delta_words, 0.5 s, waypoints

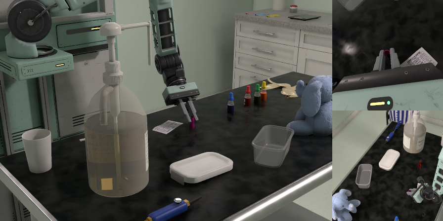R 76 529 1313, 34 70 -63, -89 1 -46, 15. Camera 1458, 0 35 94, 100 1 0

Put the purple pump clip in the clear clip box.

R right 14 up 49 near 13 ccw 4 close 6
